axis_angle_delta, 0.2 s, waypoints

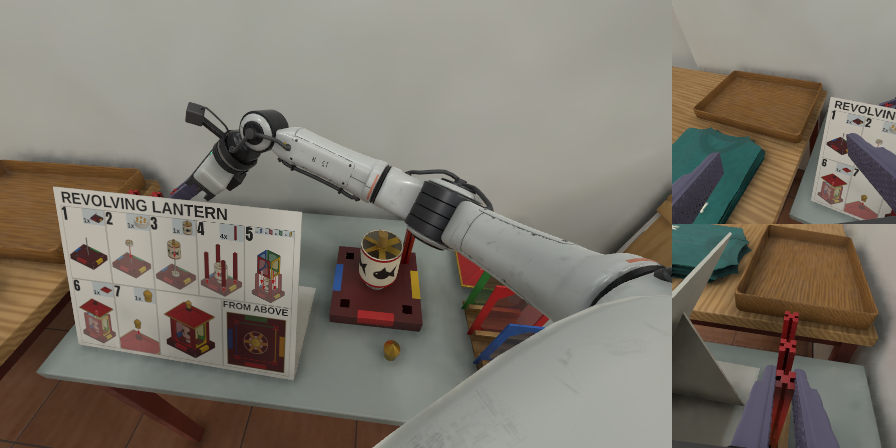R 698 2 186, 47 65 -59, 81 -59 -1, 17. L 470 333 411, 83 -17 -53, -18 -98 4, 128. Base. Head -30 44. Camera 141 -42 554, 62 -36 -69, -51 -86 0

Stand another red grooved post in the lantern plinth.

right position: 0.0 0.0 2.5; gripper: 0.8
left position: 0.0 0.0 0.0
base: 0.0 0.0 0.0
head: 0.2 0.0
